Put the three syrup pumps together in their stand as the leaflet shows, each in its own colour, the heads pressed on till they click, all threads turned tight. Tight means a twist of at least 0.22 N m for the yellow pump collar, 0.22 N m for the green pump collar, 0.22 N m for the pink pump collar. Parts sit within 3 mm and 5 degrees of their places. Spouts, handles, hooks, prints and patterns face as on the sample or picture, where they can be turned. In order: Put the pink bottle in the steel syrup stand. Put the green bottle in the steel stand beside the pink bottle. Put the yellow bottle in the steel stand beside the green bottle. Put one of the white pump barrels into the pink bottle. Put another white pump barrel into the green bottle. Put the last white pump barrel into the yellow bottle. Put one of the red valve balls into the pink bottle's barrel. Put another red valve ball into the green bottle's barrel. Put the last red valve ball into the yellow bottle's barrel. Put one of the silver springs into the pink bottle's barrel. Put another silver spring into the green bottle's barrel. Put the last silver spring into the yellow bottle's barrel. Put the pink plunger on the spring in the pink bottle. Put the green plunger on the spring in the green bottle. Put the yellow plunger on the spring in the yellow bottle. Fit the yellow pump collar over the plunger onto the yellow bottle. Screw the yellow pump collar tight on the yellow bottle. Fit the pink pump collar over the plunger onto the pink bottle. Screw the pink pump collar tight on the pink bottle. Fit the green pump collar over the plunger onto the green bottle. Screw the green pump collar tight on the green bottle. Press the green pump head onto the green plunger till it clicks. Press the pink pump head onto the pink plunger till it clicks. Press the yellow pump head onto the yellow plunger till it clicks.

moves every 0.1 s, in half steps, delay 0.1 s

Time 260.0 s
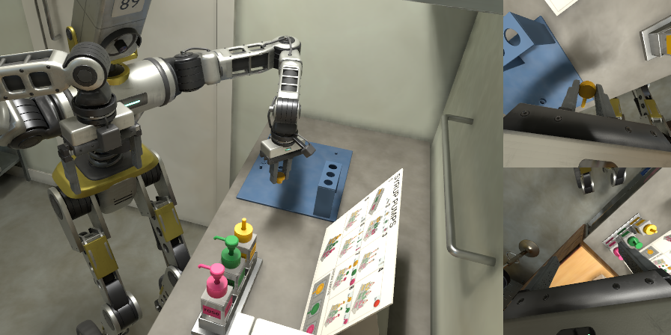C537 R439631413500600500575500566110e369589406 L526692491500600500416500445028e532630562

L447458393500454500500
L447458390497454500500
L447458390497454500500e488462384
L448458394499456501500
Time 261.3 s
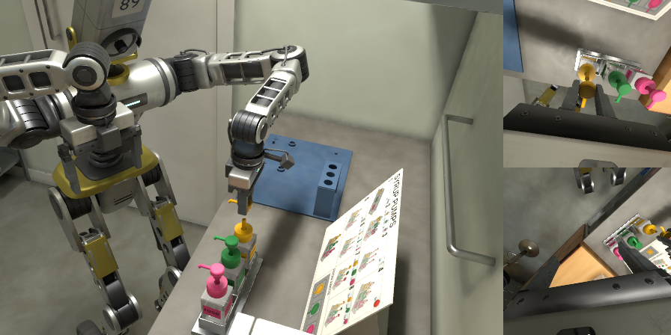C537 R439631413500600500575500566110e369589406 L504675444500600500469500405028e529616511

L499532501
L499536501
L497530500
L497524500
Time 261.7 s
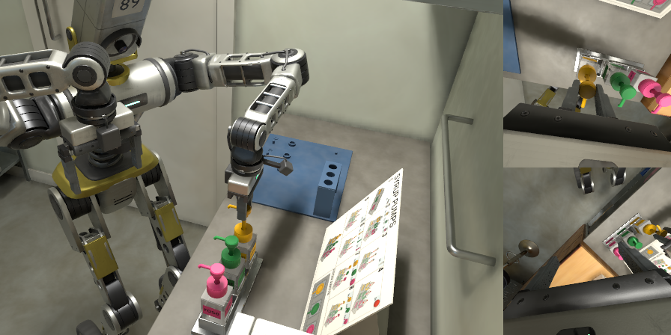C537 R439631413500600500575500566110e369589406 L504680444500600500468500405028e529619511

L500520500
L501514501
hold
L500506500501500501500
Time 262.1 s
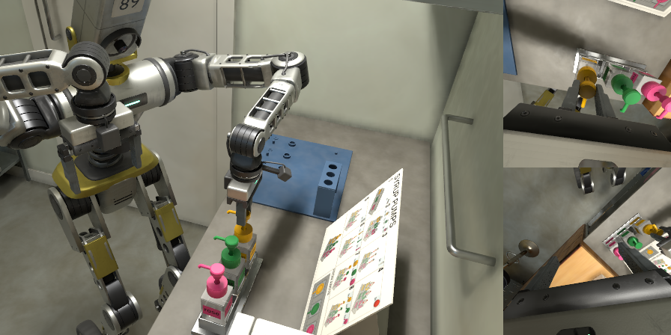C537 R439631413500600500575500566110e369589406 L503684444501600500468500405028e529620511

hold
hold
L500516503
L500526503
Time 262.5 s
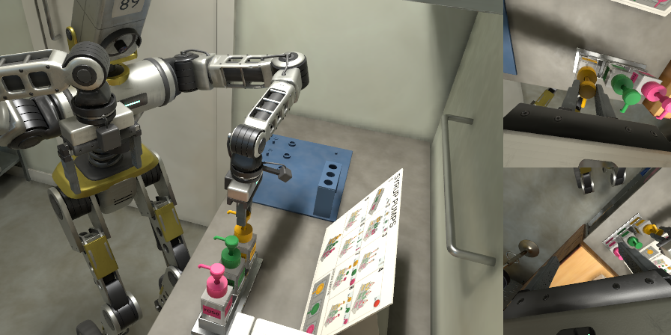C537 R439631413500600500575500566110e369589406 L503684444500600500468500405028e529620511

L500532503
L500538503
L500532503
hold
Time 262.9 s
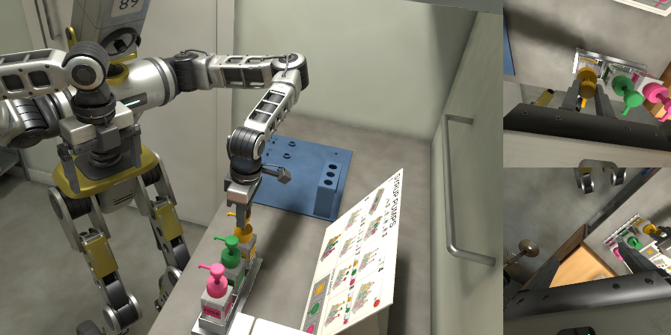C537 R439631413500600500575500566110e369589406 L503685444500600499469499405028e530621510

hold
L501530501
L501518501
L500504503
L500502503
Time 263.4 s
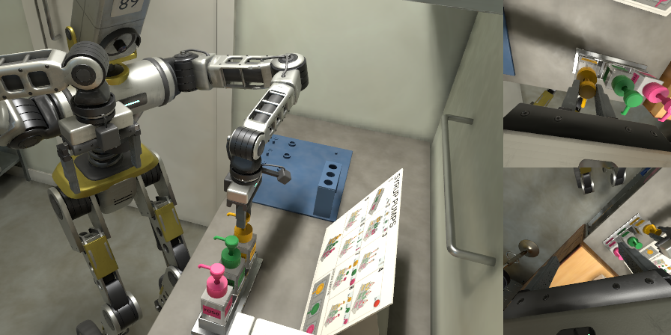C537 R439631413500600500575500566110e369589406 L503685444500600500468500405028e529621510

hold
hold
hold
L500502500500500500514
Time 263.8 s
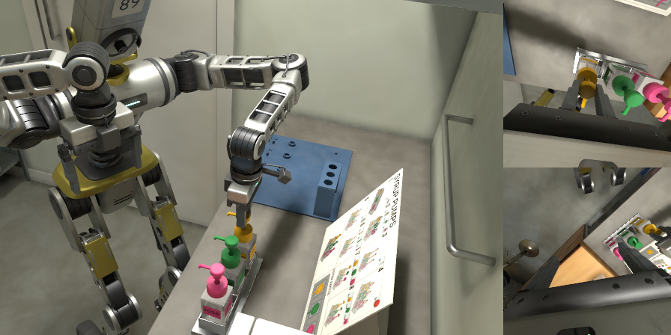C537 R439631413500600500575500566110e369589406 L503685444500600500468500405028e530621511

hold
hold
hold
L500496500
L500478500
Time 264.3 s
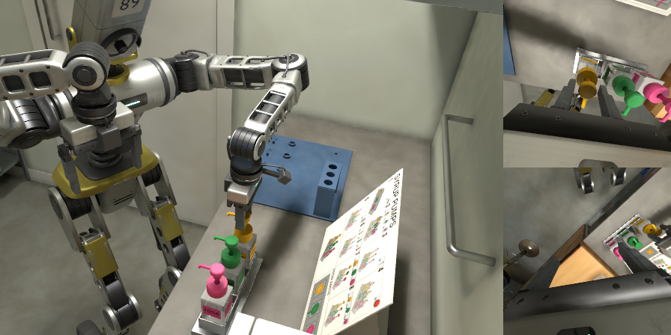C537 R439631413500600500575500566110e369589406 L503686444500600500468500405042e530621511

L500456500
L499434501e494464508
L494420503500500500540
L473420509500500500540
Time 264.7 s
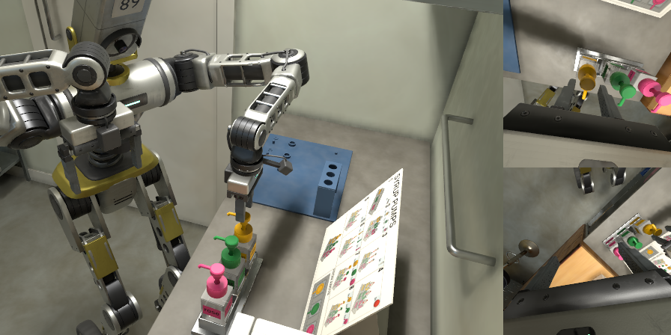C537 R439631413500600500575500566110e369589406 L503677444500600500468500405042e529617512

L453434517501500501540
L452456516501500501534
L462476512
L480490508
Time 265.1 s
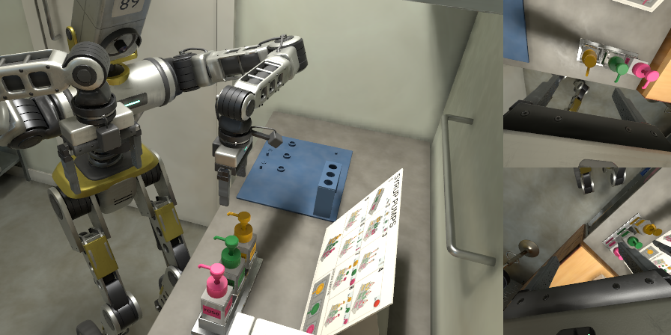C537 R439631413500600500575500566110e369589406 L495663447500600500468500405110e527610512

hold
L500500500
hold
hold
